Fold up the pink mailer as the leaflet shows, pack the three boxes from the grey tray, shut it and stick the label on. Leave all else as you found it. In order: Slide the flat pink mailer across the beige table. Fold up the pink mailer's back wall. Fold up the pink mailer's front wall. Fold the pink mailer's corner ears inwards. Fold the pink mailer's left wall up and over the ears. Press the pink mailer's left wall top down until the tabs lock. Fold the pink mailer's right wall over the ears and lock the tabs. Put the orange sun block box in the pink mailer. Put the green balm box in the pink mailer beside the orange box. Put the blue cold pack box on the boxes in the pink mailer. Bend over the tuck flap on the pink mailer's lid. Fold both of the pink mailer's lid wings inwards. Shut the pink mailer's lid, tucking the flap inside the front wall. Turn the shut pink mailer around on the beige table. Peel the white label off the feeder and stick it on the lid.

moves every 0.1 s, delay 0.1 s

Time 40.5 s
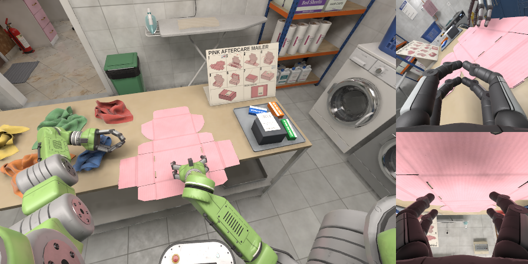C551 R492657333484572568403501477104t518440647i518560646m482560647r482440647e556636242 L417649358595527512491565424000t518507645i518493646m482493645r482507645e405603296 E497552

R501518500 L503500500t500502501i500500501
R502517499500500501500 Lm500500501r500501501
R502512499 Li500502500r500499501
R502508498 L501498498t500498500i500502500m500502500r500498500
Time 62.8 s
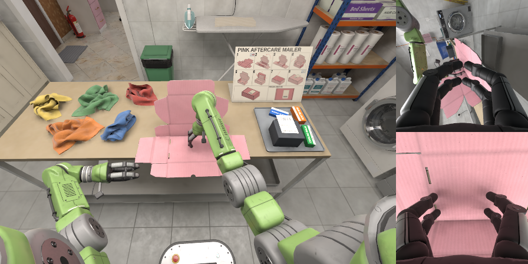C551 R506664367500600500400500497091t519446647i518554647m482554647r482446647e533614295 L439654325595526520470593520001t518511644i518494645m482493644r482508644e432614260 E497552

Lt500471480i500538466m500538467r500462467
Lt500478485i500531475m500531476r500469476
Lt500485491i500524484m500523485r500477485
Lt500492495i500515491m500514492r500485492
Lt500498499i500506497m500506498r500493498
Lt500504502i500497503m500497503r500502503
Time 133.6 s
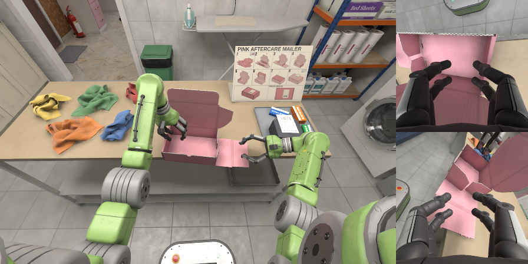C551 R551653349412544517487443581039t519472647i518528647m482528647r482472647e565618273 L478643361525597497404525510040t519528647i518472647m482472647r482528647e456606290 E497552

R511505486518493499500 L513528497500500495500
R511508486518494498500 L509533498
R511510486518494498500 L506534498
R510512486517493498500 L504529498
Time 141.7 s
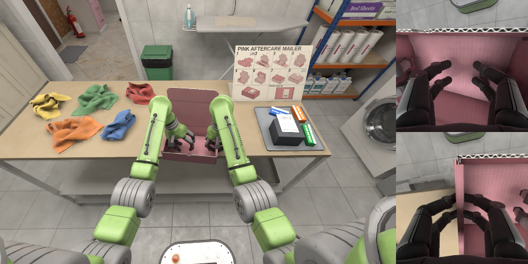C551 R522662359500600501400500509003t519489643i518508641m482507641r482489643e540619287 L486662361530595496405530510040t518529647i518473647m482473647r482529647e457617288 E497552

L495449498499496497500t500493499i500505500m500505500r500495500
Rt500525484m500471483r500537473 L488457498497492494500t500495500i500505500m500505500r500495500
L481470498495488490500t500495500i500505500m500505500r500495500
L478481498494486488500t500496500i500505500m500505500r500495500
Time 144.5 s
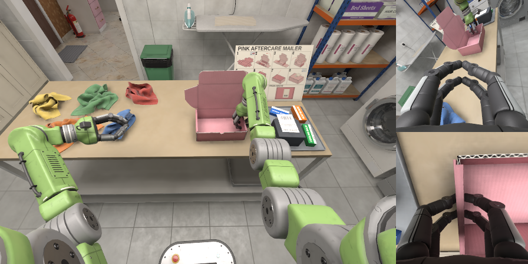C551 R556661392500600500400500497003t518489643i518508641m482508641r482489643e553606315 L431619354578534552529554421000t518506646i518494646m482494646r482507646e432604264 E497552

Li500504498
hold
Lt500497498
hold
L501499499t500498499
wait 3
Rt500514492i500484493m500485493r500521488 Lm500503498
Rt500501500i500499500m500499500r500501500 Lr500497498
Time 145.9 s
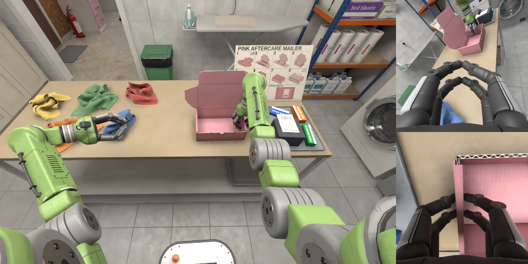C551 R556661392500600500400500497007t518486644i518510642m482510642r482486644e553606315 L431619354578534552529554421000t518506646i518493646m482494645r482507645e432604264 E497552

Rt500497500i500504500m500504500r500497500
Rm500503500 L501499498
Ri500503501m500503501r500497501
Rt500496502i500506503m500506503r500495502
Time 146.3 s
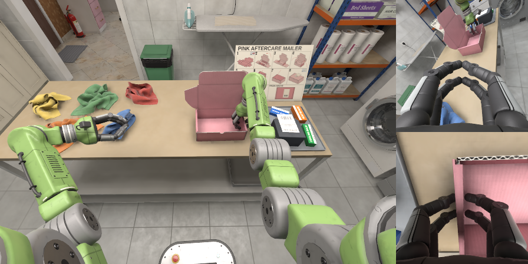C551 R556662392500600500400500497013t518484643i518513642m482513642r482484643e553606315 L431619354578534552529554421000t518506646i518493646m482494645r482507645e432604263 E497552

Rt500495502i500508503m500508503r500494502
Rt500495502i500507503m500507503r500495502
Rt500496501i500505502m500505502r500496501
Rt500497501i500503501m500503501
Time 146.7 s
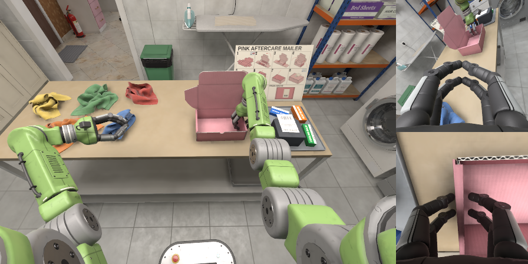C551 R556662392500600500400500497025t518479645i518520645m482520645r482479646e553606315 L431619354578534552529554421000t518506646i518493646m482494645r482507645e432604263 E497552

Rm500502501
hold
Ri500501500
R501499498
hold
Li500503498
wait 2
R500483501 Le499496501
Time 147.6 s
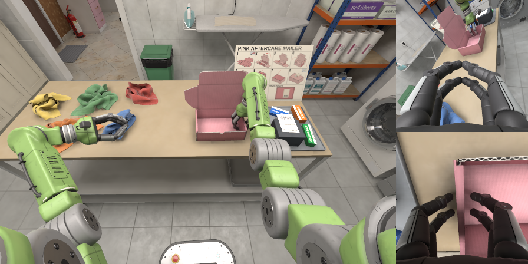C551 R556662392500600500400500497032t518476646i518524646m482524647r482477646e553606314 L431619354578534552529554421000t518506646i518493646m482494645r482507645e432604263 E497552

R500467504500499500500 Li500504499
R502462506500498500500
R506470505
R512481505
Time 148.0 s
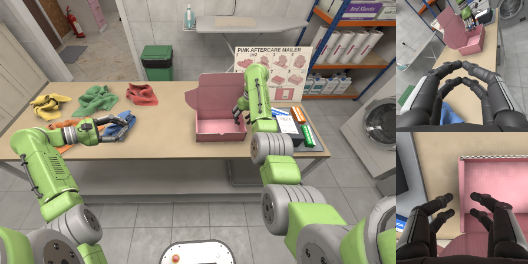C551 R557652394500600500400500495032t518476646i518524646m482524647r482477646e553601317 L431621354578534552529554421000t518506646i518493646m482494645r482507645e432605263 E497552

R515495503
R511504501
R505508499
R501509498
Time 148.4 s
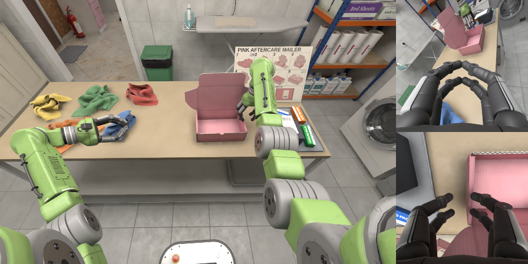C551 R561649396500600500400500495031t518476646i518524646m482524646r482477646e555597319 L431620354578534552529554421000t518506646i518493646m482494645r482507645e432605264 E497552

R500511498i500500501
R501511498m500501500
Ri500501502
Ri500502502m500502501
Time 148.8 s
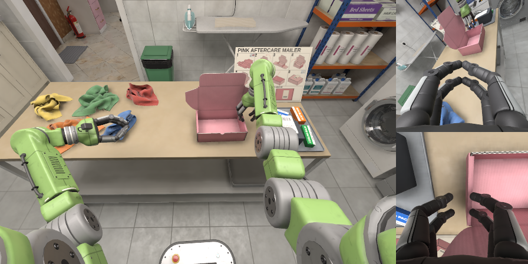C551 R562650396499600501400499495030t518476646i518523645m482523646r482477646e556598320 L431621355579534552529554421000t518506646i518493646m482494645r482507645e432605264 E497552

hold
Rm500503502 Lt500498499
R502506498500500499500t500496501i500506503m500507502r500496501
R505491498t500491500i500514502m500514501r500490500
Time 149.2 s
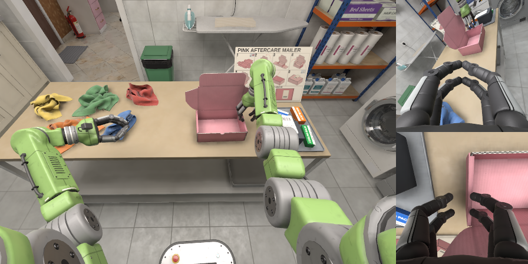C551 R562650396499600501400499495032t518475647i518524646m482524646r482476646e556597320 L431621355578534552529554421000t518506646i518493646m482494645r482507645e432605264 E497552

R510475497501500499500t500490500i500517502m500517501r500489500
R527472496504501500500i500512500m500509500
R544482492506501500500i500502499m500501500
R554493491507501500500i500497499
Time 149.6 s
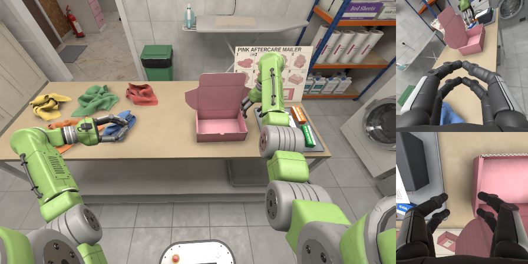C551 R572642394500600505400500496057t518466647i518538647m482538647r482465646e561596316 L431621354578534552529553421000t518506646i518493646m482494645r482507645e432604263 E497552

R557497492507501500500
R557500493507501500500m500498499
R556500493507501500500e527511491 Le499499501
R556500493508502500500
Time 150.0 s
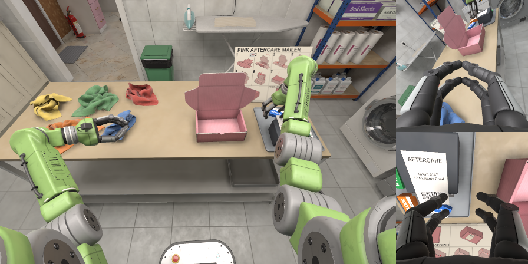C551 R596641392499599516400499497054t518465647i518535647m482535646r482465646e572600312 L431620354578534552529553421000t518506646i518493646m482494645r482507645e432604263 E497552

R556499493508502499500
R557498492508501499500
R553499492507501500500
R533499495505501500500
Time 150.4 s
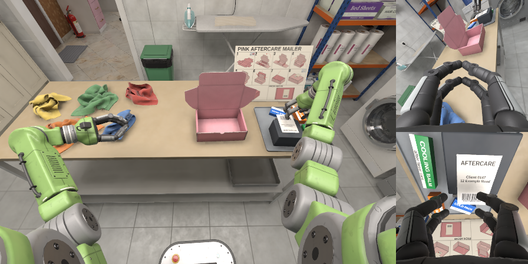C551 R620640390499597526400499499054t518465647i518535647m482535646r482465646e584600309 L431619354578534552529554421000t518506646i518493646m482494645r482507645e432603263 E497552

R511499498
hold
R498499499
B501499500
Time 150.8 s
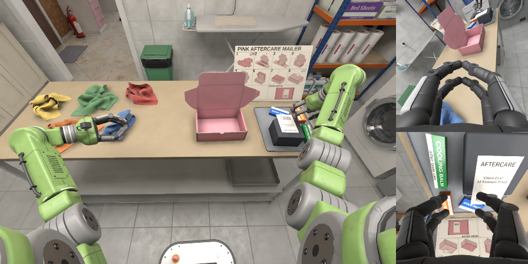C551 R623640390500596528400500499054t518465647i518535647m482535646r482465646e586600308 L431619354578535552529553421000t518506646i518493646m482494645r482507645e432603263 E497552

B507494500
B519486500
B531477500
B539471500
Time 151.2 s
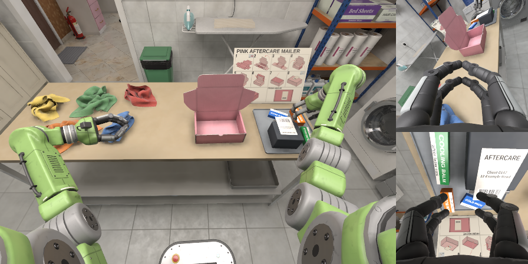C551 R624639391500596529400500500054t518465647i518535647m482535646r482465646e586601309 L431619356579534552529554421000t518506646i518493646m482494645r482507645e432603265 E497552

B541469500
B537473500
B527480500
B512491500
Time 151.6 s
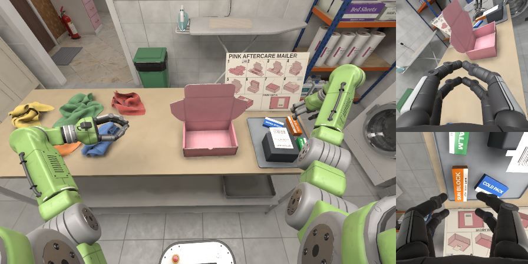C552 R622642389499596527400499499054t518465647i518535647m482535646r482465646e583600304 L430620353578535551528553420000t518506646i518493646m482494645r482507645e429603259 E497552

hold
hold
hold
hold
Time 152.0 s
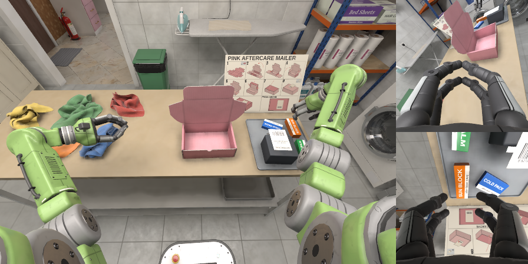C551 R623639390500596529400500499054t518465647i518535647m482535646r482465646e586601309 L431619354579534552529554421000t518506646i518493646m482494645r482507645e433603265 E497552

hold
hold
hold
hold
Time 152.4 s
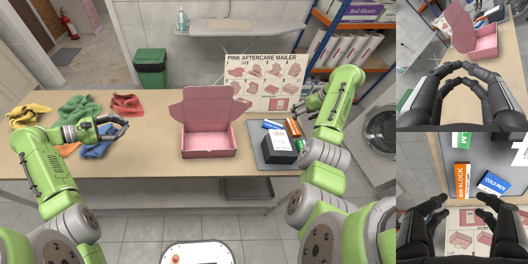C551 R623641389499596528400500500054t518465647i518535647m482535646r482465646e585600307 L431620354578535551529553420000t518506646i518493646m482494645r482507645e431603263 E497552

hold
hold
Re500498501 L519504506494499502500e508509500
L539509512487497505500
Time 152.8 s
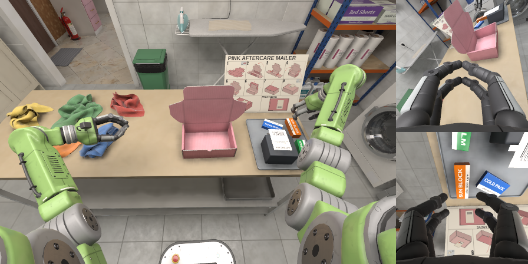C551 R623640390500596528400500500054t518465647i518535647m482535646r482465646e586600308 L434620355578537551529551419000t518506646i518493646m482494645r482507645e433604264 E497552

L547510513485496506500
L546508512485496506500
L546509512485496506500
L545510513485496505500
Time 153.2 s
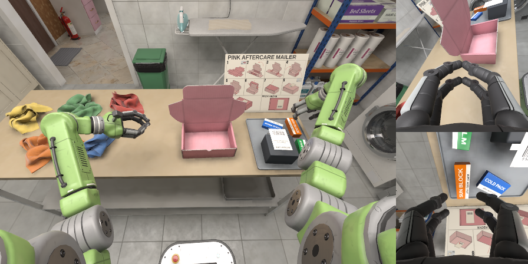C551 R623639389500596528400500500054t518465647i518535647m482535646r482465646e585599308 L450624360572553545529536412000t518506646i518493646m482494645r482507645e438605263 E497552

L545510514485496505500
L545511513485496506500
L544514511485496506500
L543518509485496506500r500496499
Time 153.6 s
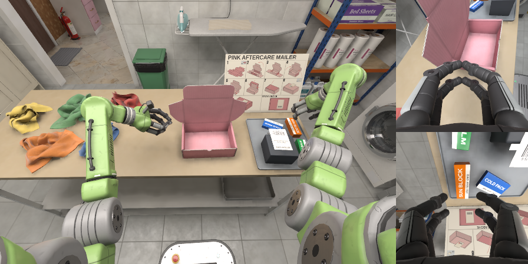C551 R623639389500596528400500500054t518465647i518535647m482535646r482465646e585599308 L470629366565567536532518407000t518506646i518493646m482494645r482507645e444603269 E497552

L540524506485496506500
L535526503486496505500
L521517500491497503500
L507506499m500504499
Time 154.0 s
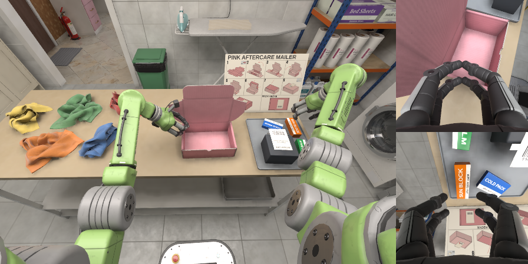C551 R623639389500596528400500500054t518465647i518535647m482535646r482465646e585599307 L486640368558578523536501407000t518506646i518493646m482494646r482507646e450602276 E497552

L500500498500500500500
L498499498
hold
hold
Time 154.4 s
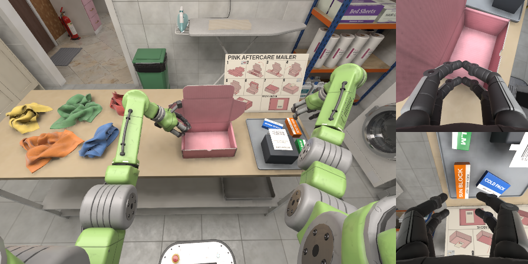C551 R623639389500596528400500500054t518465647i518535647m482535646r482465646e585599308 L487640368557579523536500407000t518506646i518493646m482494646r482507646e451601277 E497552

hold
hold
L498499499
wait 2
L499500499
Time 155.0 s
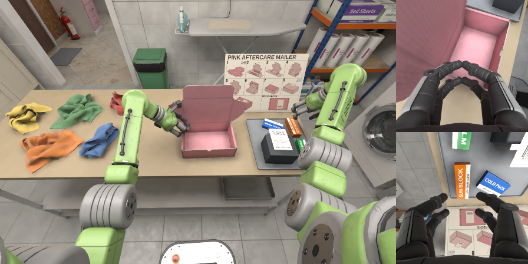C551 R623639389500596528400500500054t518465647i518535647m482535646r482465646e585599308 L486640368557579523536500407000t518506646i518493646m482494646r482507646e450601277 E497552

hold
L500504499
L500511499
L500514499
L500512499
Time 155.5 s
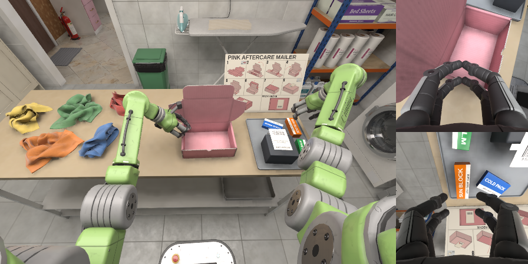C551 R623639389500596528400500500054t518465647i518535647m482535646r482465646e585599308 L486643369557579522536500407000t518506646i518493646m482494646r482507646e450603277 E497552

L500510499
L499513498m500502499
L498514498r500496498
Lr500496498
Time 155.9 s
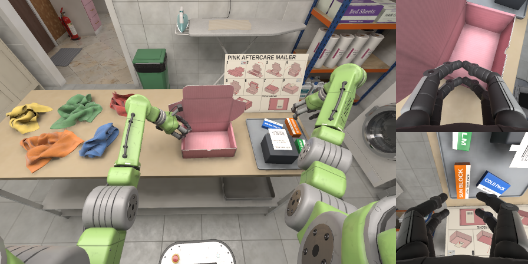C551 R623639390500596528400500500054t518465647i518535647m482535646r482465646e585599308 L487645370557578524536502407000t518506646i518493646m482496644r482508646e450604278 E497552

hold
Lr500496498
Lm500500501
hold
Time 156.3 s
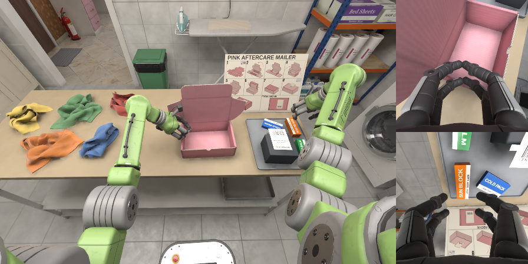C551 R623639390500596528400500500054t518465647i518535647m482535646r482465646e585599308 L487646370557579524536502407000t518506646i518493646m482497643r482509646e450604278 E497552

R498498498496500500500
R497499496488500500500 Lm500499501
R497499496487500499500
R498498498493500499500
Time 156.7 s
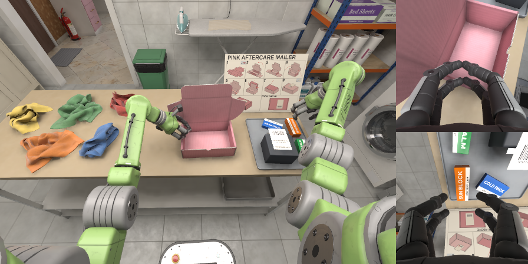C551 R622639389499598518400499499054t518465647i518535647m482535646r482465646e585593313 L487646370557579524536502407000t518506646i518493646m482496643r482509646e450604278 E497552

hold
Lr500496498
hold
R498499499 Lm500499502
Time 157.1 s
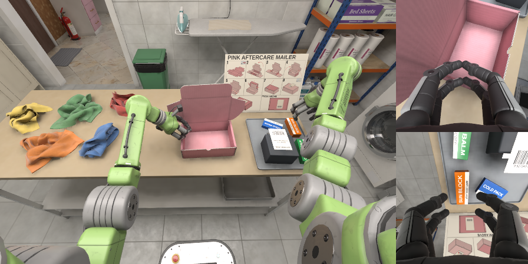C551 R622639388500599514400500500054t518465647i518535647m482535646r482465646e585592313 L487646370557579524536502407000t518506646i518493646m482496643r482509646e450604278 E497552

R498499500501500500500
R499500502507500500500
R499500503513500500500
R499500502511500500500
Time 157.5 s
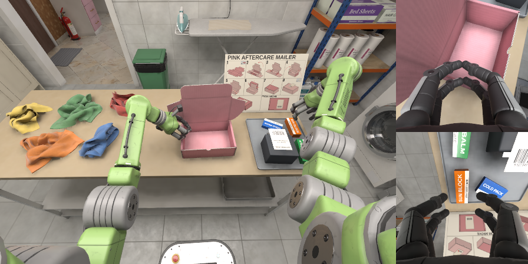C551 R622640389500598521400500500054t518465647i518535647m482535646r482465646e585598309 L487646370557579524536502407000t518506646i518493646m482497642r482509646e450604278 E497552

hold
R499499500
hold
hold
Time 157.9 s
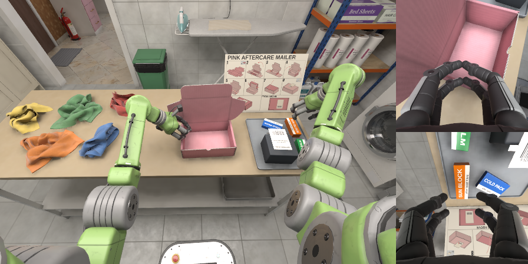C551 R622639390500596528400500500054t518465647i518535647m482535646r482465646e584600308 L487646370557579524536502407000t518506646i518493646m482497643r482509646e450604278 E497552

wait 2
R498498500 Lr500497499
hold
R498499500 Lm500498502
hold
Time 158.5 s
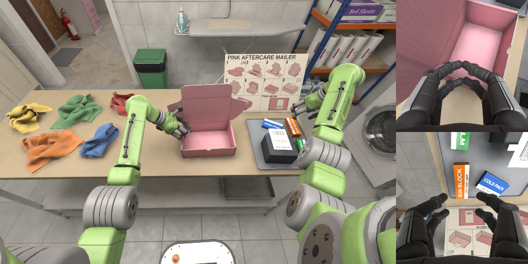C551 R622639390500596528400500500054t518465647i518535647m482535646r482465646e584599308 L487646370557579524536502407000t518506646i518493646m482497643r482509646e450604278 E497552

hold
R499518500500501500500e500501501 L496496496499500499500e499504500
R498536501e499503498 L491482494501501499500e497506498
R498543500e497504497 L478473492508502496500r500497499e491514489
R499537498e498503497 L464475487514503494500m500501500r500497499e487519479
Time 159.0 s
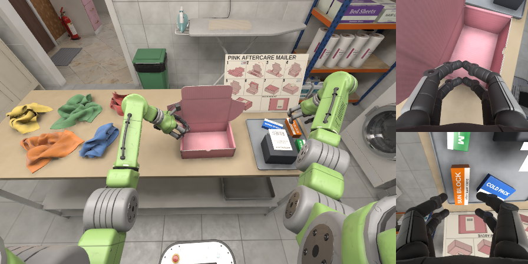C551 R622652390499596527400499500054t518465647i518535647m482535646r482465646e584601306 L482640367559576527535505407000t518506646i518493646m482494645r482508646e449608275 E497552

R499528496 L457479483517504493500m500502500e486517475
R499520497 L455479483518504493500m500502499r500497499
R499511499 L455481485518505493500
L456481486518505493500
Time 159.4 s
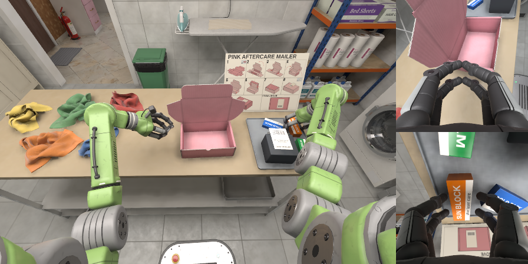C551 R622660390500596527400500500054t518465647i518535647m482535646r482465646e583602306 L467631363566564540532524408000t518506646i518493646m482494645r482507646e445611267 E497552

L456482486519504493500r500497499
L455481486519504494500m500503499
L455481486518504494500
L458482486517504494500r500497499
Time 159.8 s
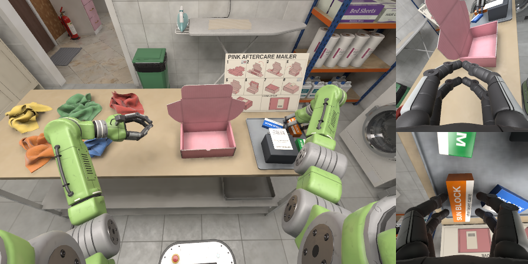C551 R622660390500596528400500500054t518465647i518535647m482535646r482465646e583603306 L447621356575542551530547417000t518506646i518493646m482494645r482507646e439614261 E497552

L473489491511503496500
hold
L499499499
L500499499
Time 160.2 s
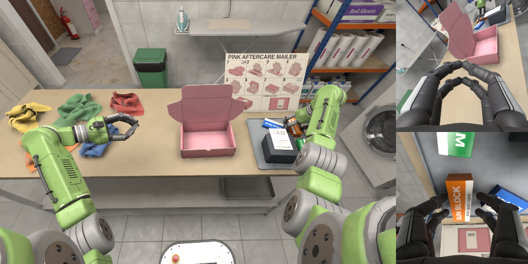C551 R622660390500596528400500500054t518465647i518535647m482535646r482465646e584603306 L440618354577535553530554421000t518506646i518493646m482494645r482507646e437614261 E497552

hold
hold
Rt500506500i500494500m500495500r500505500
Rt500510500i500489500m500490500r500511500 Lr500496499
Rt500509498i500487497m500487498r500513498
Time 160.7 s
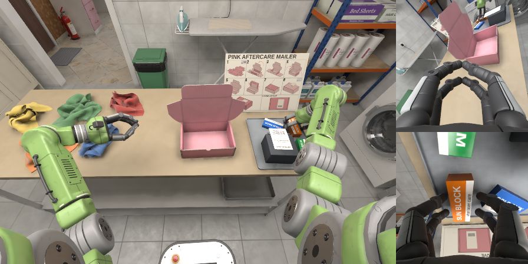C551 R622660390500596528400500500048t518469647i518533647m482532646r482467646e583603306 L440618354577535553530554421000t518506646i518493646m482494645r482507646e436613261 E497552

Rt500501500i500498500m500499500r500501500
Rt500502500i500496500m500497500r500503500
Rt500513497i500482495m500483496r500518495
Rt500524492i500467487m500468488r500532488
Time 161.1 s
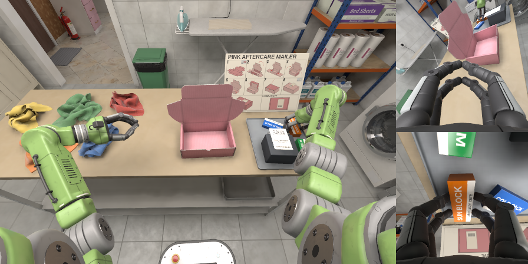C551 R622660390500596528400500500038t518473646i518527647m482527646r482472646e583603306 L440618354577535553530554421000t518506646i518493646m482494645r482507646e436613261 E497552

Rt500526489i500463483m500465484r500536484
R500491499t500522491i500469486m500470487r500531487
R500477499t500518493i500474489m500475490r500526490
R498463498t500515495i500477492m500478492r500522492
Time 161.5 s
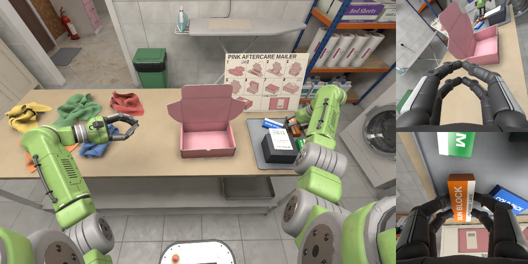C551 R622658390500596528400500500034t518475646i518525646m482525646r482475646e583601306 L440618354577535553530554421000t518506646i518493646m482494645r482507646e436613261 E497552

R495453497t500514495i500479492m500480493r500520493
R484456494t500513496i500480494m500481494r500519494
R468468490i500481494m500482494
R454483486499499500500r500518494
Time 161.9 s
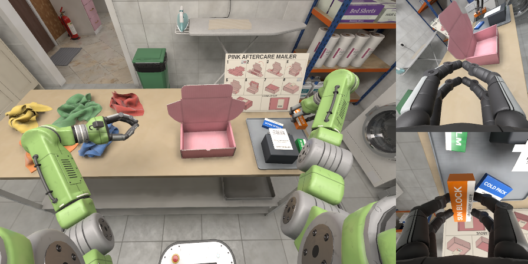C551 R618641388501596528400500501034t518475646i518525646m482525646r482475646e580598304 L440618354577535553529554421000t518506646i518493646m482494645r482507646e436613261 E497552

R447492484
R445497483499498501500t500513496
R445498483
R446498483
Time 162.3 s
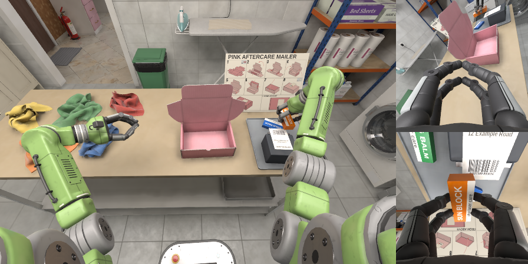C551 R599638383501596528400501499034t518475646i518525646m482525646r482475646e571602297 L440618354578535553530554421000t518506646i518493646m482494645r482507646e436613261 E497552

R445499483499499501500
R445499484
R445499485499498501500
R445500485
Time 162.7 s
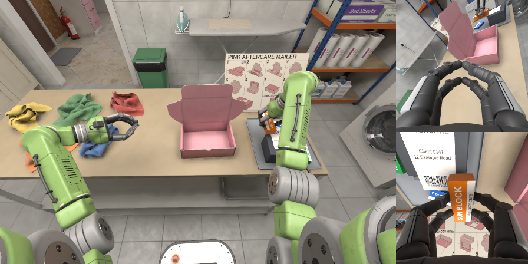C551 R574637375500596528400501498034t518475646i518525646m482525646r482475646e557606287 L440618355578535553530554421000t518506646i518493646m482494645r482507646e436613261 E497552

R444501486
R444501488500498500500e480505489
R444500491e482503493
R444500494e482500497
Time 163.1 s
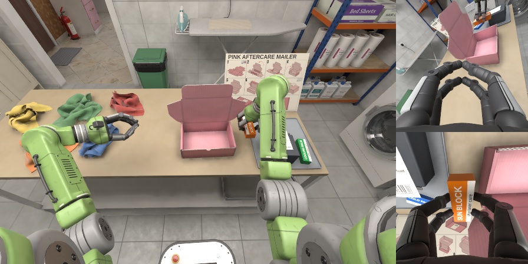C551 R550637370500596528400501496034t518475646i518525646m482525646r482475646e549607282 L440618355577535553530554421000t518506646i518493646m482494645r482507646e436613261 E497552

R444501496499499501500e482498501
R444502497e482498503
R444501498500498501500e481497505 Lm500504500
R445501498e480497506 Lm500504500
